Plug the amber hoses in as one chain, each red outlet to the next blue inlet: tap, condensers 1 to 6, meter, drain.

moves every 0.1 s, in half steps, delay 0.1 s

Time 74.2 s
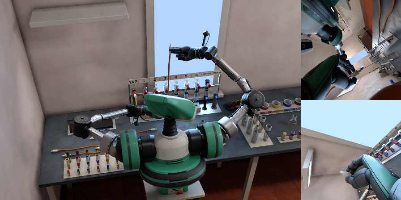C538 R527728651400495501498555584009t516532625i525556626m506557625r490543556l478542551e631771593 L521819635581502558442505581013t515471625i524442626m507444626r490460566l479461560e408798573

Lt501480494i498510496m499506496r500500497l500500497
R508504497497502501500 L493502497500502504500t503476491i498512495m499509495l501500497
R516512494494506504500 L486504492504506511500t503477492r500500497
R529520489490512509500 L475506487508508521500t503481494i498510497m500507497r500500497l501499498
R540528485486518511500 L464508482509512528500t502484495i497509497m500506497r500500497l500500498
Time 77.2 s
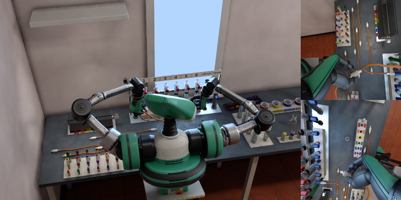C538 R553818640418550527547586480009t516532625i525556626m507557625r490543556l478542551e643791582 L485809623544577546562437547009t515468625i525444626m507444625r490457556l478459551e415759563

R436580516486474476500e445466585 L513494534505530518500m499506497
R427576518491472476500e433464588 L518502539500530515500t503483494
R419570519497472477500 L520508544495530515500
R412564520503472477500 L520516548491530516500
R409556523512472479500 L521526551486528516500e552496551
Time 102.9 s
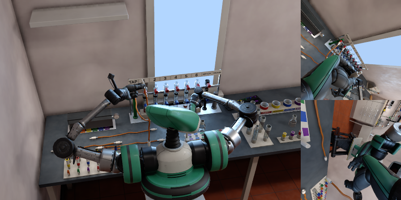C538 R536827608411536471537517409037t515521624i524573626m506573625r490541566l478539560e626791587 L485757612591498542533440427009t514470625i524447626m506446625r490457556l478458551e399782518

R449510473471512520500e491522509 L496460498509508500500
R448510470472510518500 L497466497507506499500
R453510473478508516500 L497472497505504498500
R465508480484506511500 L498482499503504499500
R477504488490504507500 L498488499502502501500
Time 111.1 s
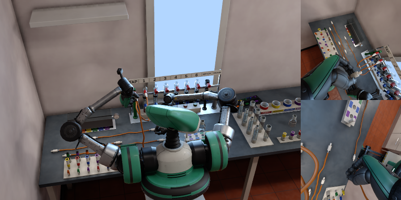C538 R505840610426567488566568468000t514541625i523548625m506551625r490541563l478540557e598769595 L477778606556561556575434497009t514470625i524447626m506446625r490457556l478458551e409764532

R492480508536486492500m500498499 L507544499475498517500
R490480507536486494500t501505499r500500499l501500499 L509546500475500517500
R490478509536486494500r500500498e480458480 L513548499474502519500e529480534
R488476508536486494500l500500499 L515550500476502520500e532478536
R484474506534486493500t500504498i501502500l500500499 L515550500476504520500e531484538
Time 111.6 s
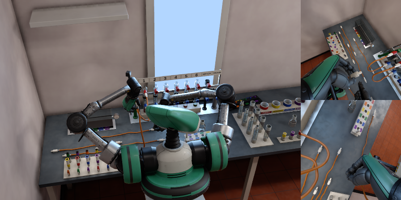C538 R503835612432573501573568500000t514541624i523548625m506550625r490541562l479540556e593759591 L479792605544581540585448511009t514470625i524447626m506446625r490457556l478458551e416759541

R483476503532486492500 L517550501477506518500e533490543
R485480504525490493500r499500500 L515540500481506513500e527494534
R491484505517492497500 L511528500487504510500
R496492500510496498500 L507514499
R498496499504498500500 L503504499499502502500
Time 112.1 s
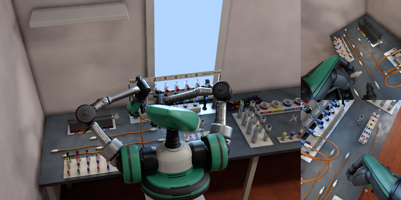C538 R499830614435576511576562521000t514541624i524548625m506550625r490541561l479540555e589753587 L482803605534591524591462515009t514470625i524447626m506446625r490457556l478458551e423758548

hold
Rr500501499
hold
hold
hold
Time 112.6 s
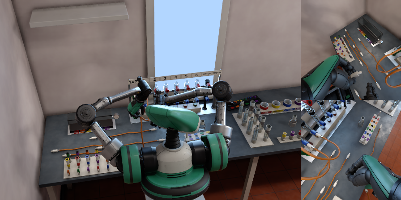C538 R499830614435575512576561522000t514541624i524548625m506550625r490541560l479540555e589753587 L482803605534591524592462514009t514470625i524447626m506446625r490457556l478458551e422758548

hold
hold
hold
hold
hold
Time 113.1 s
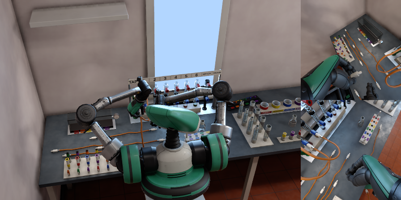C538 R499830614435575512576561522000t514541624i524548625m506550625r490542560l479540555e589753587 L482803605534591524592462514009t514470625i524447626m506446625r490457556l478458551e422758548

R501500498497502501500t500502499i501505501m500501500r500500501 L500498500
R502500496492504503500t500493501i503513503m500509501r500500502l500500502 L498494499501502498500
R503498493484508506500t500483501i502520502m501519501r500498503l501499503 L498490499503502497500t504474491i497513495
R504498491479510508500t500480500i501522501m500520500r500498504 L496488500506502496500
R505500489474512510500i500516499r500499503l500500502 L496484500510504493500
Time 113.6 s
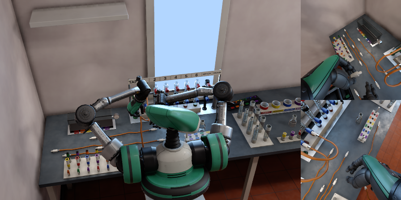C538 R500830613433574508574566512025t514526625i525565627m507567626r490540564l479539558e591755589 L482801605536590526591461512009t514470625i525447626m506446625r490457556l478458551e421758547

R506500485469514510500t501494500i499508498l500500502 L494480499510506491500
R505500485467516510500r500501501 L492476499513508490500
R505500485468516512500t501500500i499500499 L491472500514508489500
R505500485468516512500 L489468500517508486500
R506498485468514512500 L489466500518510484500
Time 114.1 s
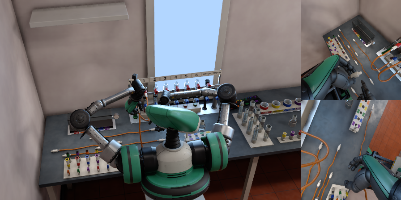C538 R501830608426567498566573482038t515520624i524573625m507573625r490540566l479539560e598762592 L480794605546582534587451500009t514470625i525447626m506446625r490457556l478458551e415761540

R506500487467514511500 L487462501521512483500
R506500487467516511500 L484458502523512482500
R506500487467516511500 L484454502526514481500
R506500485468516512500e525524502 L484452502527514479500
R505502485468516512500 L484450502528514477500
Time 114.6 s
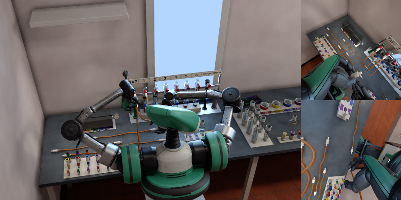C538 R502829605418557491554569452038t515520624i524573625m507573625r490540566l479539560e604770594 L476783606563564544576439479009t513470625i525447626m506446625r490457556l478458551e406769530

R505502485468514512500 L484450502529514478500
R506502487467514511500 L484450502529516478500
R506500487467516511500 L483450503528516477500
R504500486468516512500 L485450504528514475500
R505500485468516512500 L486452502528514477500
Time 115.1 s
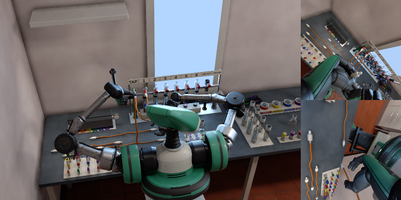C538 R503829601411544488538557427038t515520624i524573625m507573625r490540566l479539560e611779594 L473768607580537547558434453009t513470625i525447626m506446625r490457556l478458551e400779520

R505502485467516511500 L486454502527514479500
R506502485467516511500 L488458503526514481500
R506502485468514512500 L487462505523512482500
R505500485468514512500 L488464503521510483500
R503500484468516512500 L490468502518510484500
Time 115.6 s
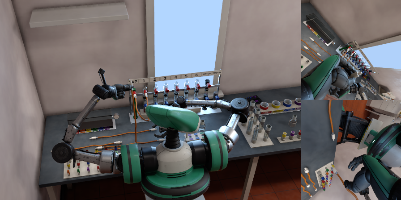C538 R504829598405531490521535409038t515520624i524573625m507573625r490540566l479539560e618788593 L469757608589512543541438433009t513470625i525447626m506446625r490457556l478458551e398786514

R505500483468516512500 L493472501516508488500
R506500481468516512500e529528484 L495476502514506489500
R507500479468516512500e527526483 L495480502511506490500
R506500476471514511500 L495482502510506491500
R505500478474510508500 L495486502509504495500
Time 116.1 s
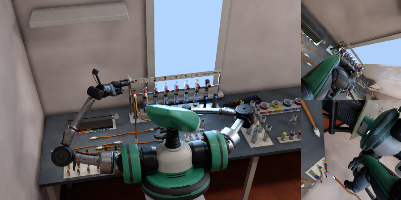C538 R505829593402518497505509401038t515520624i524573625m507573625r490540566l479539560e625796589 L468750608593498538530444423009t513470625i525447626m506446625r490457556l478458551e398788511

R505498485482508507500 L497490501506502496500
R504500491489506506500
L501498498
hold
R498498499
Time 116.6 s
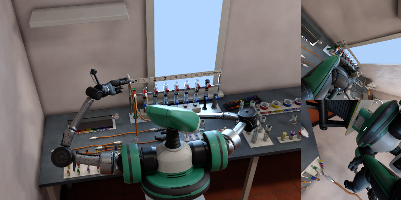C538 R506829591401514500500500400038t515520624i524573625m507573625r490540566l479539560e627799587 L467749608593496537529445421009t513470625i525447626m506446625r490457556l478458551e398789511

hold
hold
hold
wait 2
R493504501498500499500
R481510503
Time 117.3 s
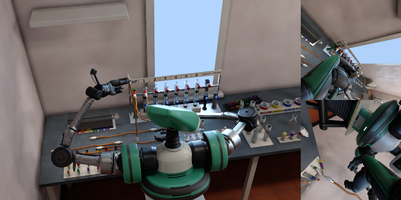C538 R505829591401514500500500400038t515520624i524573625m507573625r490540566l479539560e627799587 L467749608593496537529445421009t513470625i525447626m506446625r490457556l478458551e398789511

R464518506496500498500
R452524509495500498500
R443528510495500496500
R441528511495502496500 L500498500500502500500
R445526511495502498500 L500498500
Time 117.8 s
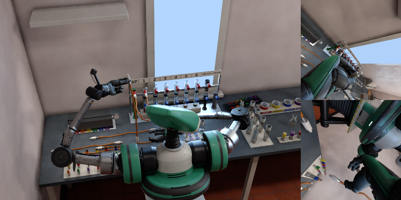C538 R494834593401516499501496400038t515520624i524573625m507573625r490540566l479539560e615802595 L467749608593496537529445422009t513470625i525447626m506446625r490457556l478458551e398789511

R453522508496502498500e453510523
R461514505
R467508501
R472504499500500500500
R477504498
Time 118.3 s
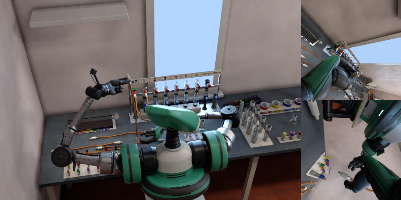C538 R483839595402517499500494400038t515520624i524573625m507573625r490540566l479539560e605805600 L467749609593496536528445421009t513470625i525447626m506446625r490457556l478458551e398789511

R483502499
R489502500
hold
hold
hold
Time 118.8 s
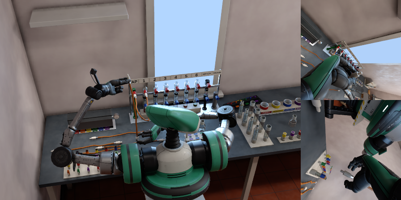C538 R480839595402518499500494400038t515520624i524573625m507573625r490540566l479539560e603805601 L467749608593496536528445421009t513470625i525447626m506446625r490457556l478458551e398789511

hold
R500500500499500502500t500502500i500497500m500497500
R501500503498500504500t500504500i500495500m500495500
R501500503498500504500t500504500i500495500
Rt500504500i500495500m500495500
Rt500503500i500495500m500495500
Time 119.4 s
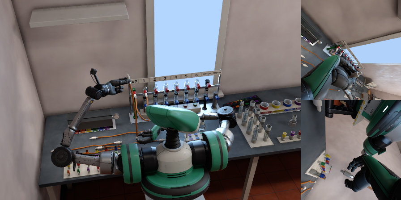C538 R480839595401516499500493400028t515525624i524567625m506567625r490540566l479539560e603807600 L467749609593496536528445421009t513470625i525447626m506446625r490457556l478458551e398789511

Rt500503500i500495500m500495500
Rt500503500i500495500m500495500
Rt500504500i500495500m500495500
Rt500504500i500495500m500495500
Rt500504500i500495500m500495500
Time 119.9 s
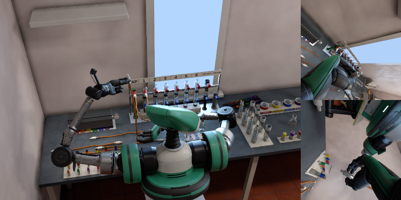C538 R480839595401516499500493400014t515530624i524559626m506559625r490540566l479539560e603807600 L467749608593496536528445421009t513470625i525447626m506446625r490457556l478458551e398789511

Rt500504500i500494500m500495500
R500500500499500502500t500499500m500497500
Rt500508498i499497498m499497498r500500499l500500499
Rt502517495i498494497m499494497r500500497l500500497
R502498501503500499500t503524492i498492496m499492495l501500497
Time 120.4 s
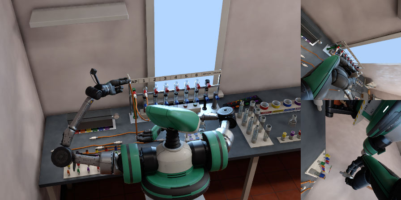C538 R480839595401515499500492400009t515531624i524556625m506556625r490540565l478539559e603807600 L467749608593496536528445421009t513470625i525447626m506446625r490457556l478458551e398789511

R505500502505498498500t502521492i498491496r500500497l501501497 L501502498498496499500
R509504504510496498500t502521493i497489496m500490496r500500497l501501497 L500504496494492499500
R516508509519490497500t502520493m500490496 L498508495488488501500
R522510514526486496500r500500497l500500498 L499512493486484502500
R523510517531484494500l500500498 L501514494483482503500e503486499
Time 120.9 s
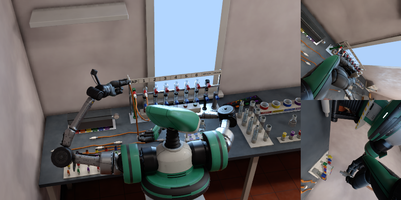C538 R483841597402517495506505400007t515533624i523555625m506555625r490540560l479540554e603804601 L467751608590499544535440428009t513470625i525447626m506446625r490457556l478458551e398788511

R523508517532484492500r500501497l500500498 L501516494481482505500
R523506517532482492500 L500514491480482506500
R522508514533482490500r500501498l500501498 L501518494480482506500
R520504515533482490500 L502520495480484506500
R520502515533484490500 L502522495479484508500
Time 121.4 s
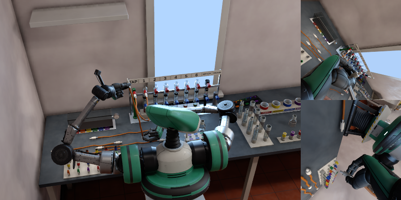C538 R489843601405528486523533408007t516533624i523555625m506555625r490541557l478541551e602795601 L467756607582512556548431446009t513470625i525447626m506446625r490457556l478458551e399784513

R520500513533484490500t501520493r499501499l500501500e495456498 L503522493479486508500
R520496513535484489500 L505522493479486508500
R518494514533484489500 L504526495478486510500
R516494514533484489500 L504526495477486512500
R515494511533484489500 L506528496478488510500
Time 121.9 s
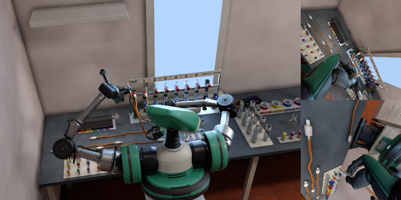C538 R494844604410541483539555426007t516533624i523555625m506555625r490542556l478542551e600784600 L467764606572531562560427467009t513470625i525447626m506446625r490457556l478458551e400779518

R515492511533486489500 L508528497480490511500e512472518
R512490512531486490500 L508528497479490513500
R512488512531486490500 L508530497478490514500
R510488511533486489500 L512532499476492514500
R510486511533486489500e482452486 L512534499476494514500
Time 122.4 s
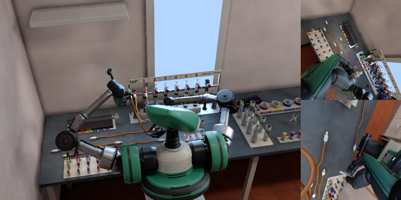C538 R498842607417554486553569451007t515533624i523555625m506555625r490542556l478542551e598774598 L469772605562550560570430487009t513470625i525447626m506446625r490457556l478458551e404772524

R509484510533486489500 L513536499476494514500
R509482510533486489500 L513538499478494514500
R507484510533486489500 L516540498478496516500
R504482511533486489500 L518540499478498516500
R502480510533486489500 L522542501477498518500
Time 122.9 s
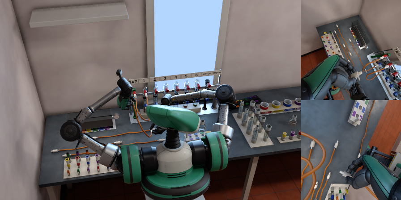C538 R500838610425566494566573481007t515533624i523555625m506555625r490542556l478542551e595763593 L473783605551570550579439504009t514470625i525447626m506446625r490457556l478458551e409766532

R502478510533486489500 L521544503477500518500
R501478507533486489500 L523546503477502518500e531478540
R497476507533486489500 L525548502477504518500e534478541
R495476507532488488500 L528548501477506518500
R495476507529488489500 L528546501479506517500
